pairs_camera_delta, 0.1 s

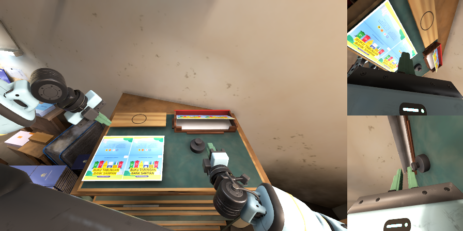R 146 132 543, 0 -41 91, -1 91 41, 14. L -255 25 514, 30 48 82, 65 -74 20, 0. Base. Head 15 41. Camera 1422, 0 -75 -66

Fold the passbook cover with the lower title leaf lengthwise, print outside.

R: position x=-43 y=+28 z=-23 rotation rx=+4.0 ry=+0.0 rz=+0.0 | L: position x=+0 y=+0 z=+0
